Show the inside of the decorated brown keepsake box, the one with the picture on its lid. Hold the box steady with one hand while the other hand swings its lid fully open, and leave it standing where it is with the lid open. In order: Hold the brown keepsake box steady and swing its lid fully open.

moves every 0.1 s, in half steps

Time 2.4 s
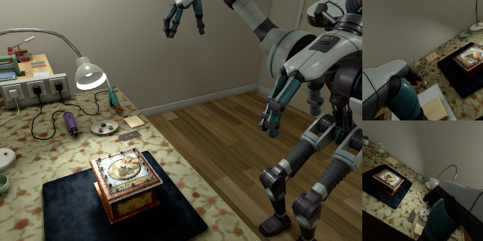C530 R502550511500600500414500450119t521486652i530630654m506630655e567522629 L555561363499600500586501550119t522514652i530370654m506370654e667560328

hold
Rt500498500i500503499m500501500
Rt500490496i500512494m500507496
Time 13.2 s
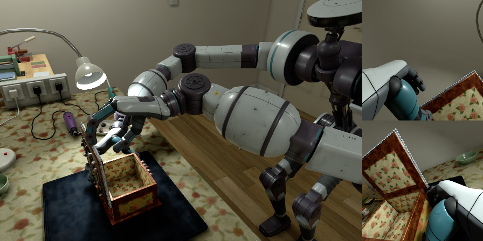C530 R443650422546551428414505449119t521476646i530639648m506637650e504590564 L454590382441576473570564532050t521477653i530407654m506406654e604583348

R480472541t501492495i500508494m500509494 L571480499e548492468
R478464552t501489495i500510493m500512492 L573480495e553490467
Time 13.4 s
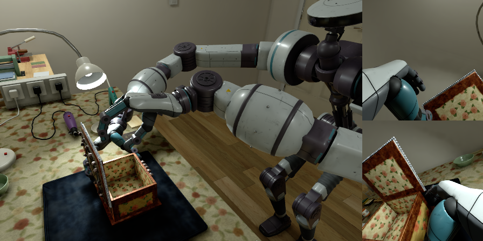C530 R441647426546551427414505449119t523473644i530642646m506640648e504589567 L461588382441576473569565532050t521477653i530407654m506406654e609582345

R482462564t498489491i500511491m500513490 L572486490e555492468
R489460573t499493494i500507494 L567486487e554492469
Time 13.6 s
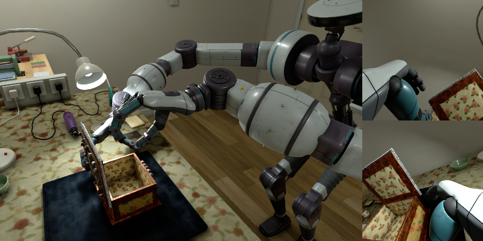C530 R439643433546552427414505449119t522466640i530649640m506649642e505587572 L469586381441576473569565532050t521477653i530407654m506406654e615581341

R502464574 L559490487e549494474
R512470568t503498498 L549492488
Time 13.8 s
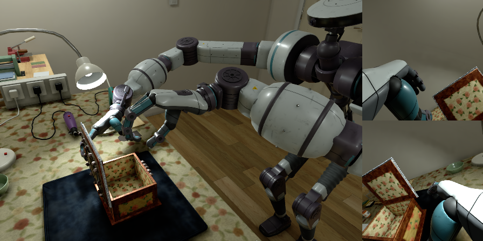C530 R439639441545552427414505450119t521463637i530653637m506653638e507585579 L476585380441576473569565532050t521477653i530407654m506406654e620581338

R520476552 L537494490
R520488536 L525498490
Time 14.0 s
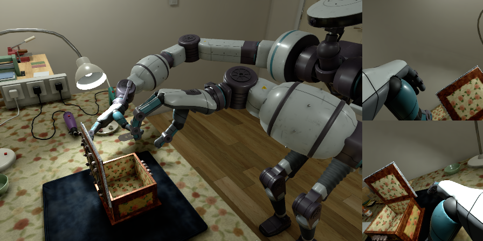C530 R441636447545552427414505450119t522463637i530653637m506653638e510583585 L480584379441576473570565532050t521477653i530407654m506406654e624581336

R511496516 L512500496
hold
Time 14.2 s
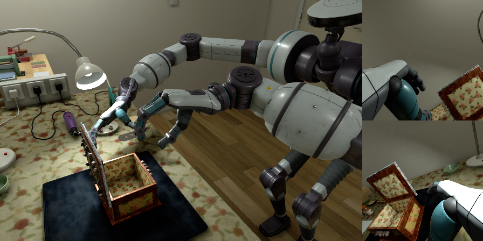C530 R443635449545552427414505450119t522463637i530653637m506653638e511582587 L482584378441577473570564532050t521477653i530407654m506406654e626581336

L498500499
R500500500
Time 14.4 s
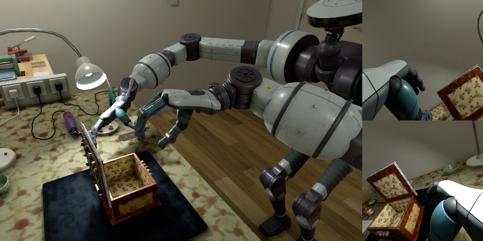C530 R443636449546551427414505449119t522463637i530653637m506653638e511582587 L482584378442577473570564532050t521477653i530407654m506406654e626581336

hold
hold
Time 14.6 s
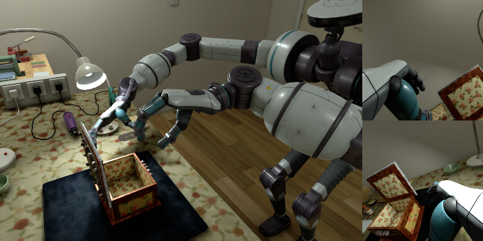C530 R443635449546551427414505449119t522463637i530653637m506653638e511582587 L482584378442577473570564532050t521477653i530407654m506406654e626581336

L500500500
hold
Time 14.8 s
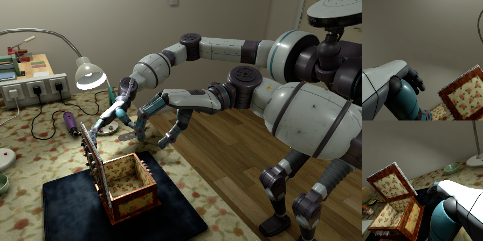C530 R443635449546551427414505449119t522463637i530653637m506653638e511582587 L482584378442577473570564532050t521477653i530407654m506406654e626581336

hold
hold
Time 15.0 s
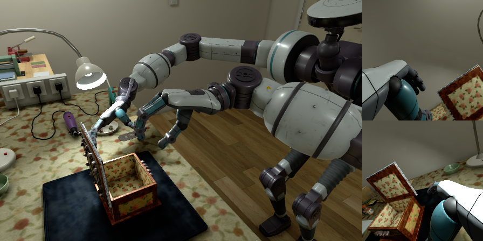C530 R443635449546551428414505449119t522463637i530653637m506653638e511582587 L482584378442577473570564532050t521477653i530407654m506406654e626581336

hold
hold
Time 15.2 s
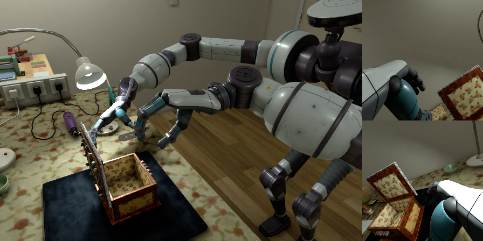C530 R443635449546551428414505449119t522463637i530653637m506653638e511582587 L482584378442577473570564532050t521477653i530407654m506406654e626581336

hold
hold
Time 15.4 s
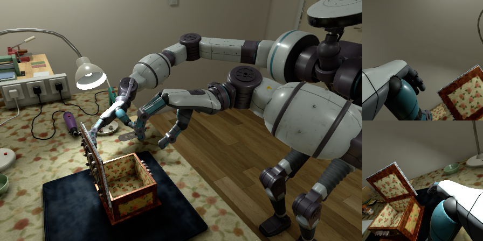C530 R443635449546551428414505449119t522463637i530653637m506653638e511582587 L482584378442577473570564532050t521477653i530407654m506406654e626581336

done
